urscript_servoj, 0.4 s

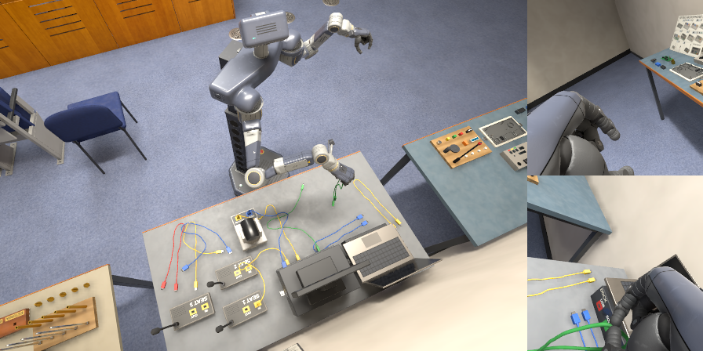R joints 51 66 -72 96 43 -66 28, 600 -216 303, 20 0 -98, 97 16 20, 0, tips 18 35 106, 20 49 108, 7 45 63, -10 43 56, -22 42 51. L joints 83 63 -35 121 43 -100 47, 411 468 475, 47 3 -88, -61 -72 -34, 19, tips 15 -23 124, 15 -71 126, 6 -44 74, -10 -40 66, -21 -39 60. Torso joints 709. Base. Camera 504 -865 1477, -20 38 -90, 88 47 0
servoj([0.8929, 1.1447, -1.2552, 1.6745, 0.7438, -1.1552, 0.4916]) # right
rq_move(255) # right
set_thumb([0.018, 0.035, 0.106]) # right
set_index([0.020, 0.049, 0.108]) # right
set_middle([0.007, 0.045, 0.063]) # right
set_ring([-0.010, 0.043, 0.056]) # right
set_little([-0.022, 0.042, 0.051]) # right
servoj([1.4467, 1.0920, -0.6102, 2.1161, 0.7423, -1.7435, 0.8124]) # left
rq_move(204) # left
set_thumb([0.015, -0.023, 0.124]) # left
set_index([0.015, -0.071, 0.126]) # left
set_middle([0.006, -0.044, 0.074]) # left
set_ring([-0.010, -0.040, 0.066]) # left
set_little([-0.021, -0.039, 0.060]) # left
set_torso([0.709])
set_base([0.000, 0.000, 0.0000])

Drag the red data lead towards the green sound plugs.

servoj([0.7518, 1.0104, -1.3621, 1.6182, 0.5479, -1.1155, 0.6502]) # right
rq_move(254) # right
set_thumb([0.019, 0.044, 0.102]) # right
set_index([0.022, 0.040, 0.102]) # right
set_middle([0.006, 0.045, 0.063]) # right
set_little([-0.021, 0.042, 0.052]) # right
set_thumb([0.015, -0.024, 0.124]) # left
set_index([0.015, -0.070, 0.126]) # left
set_ring([-0.010, -0.041, 0.066]) # left
set_little([-0.021, -0.039, 0.059]) # left
set_base([0.000, 0.000, -0.0002])
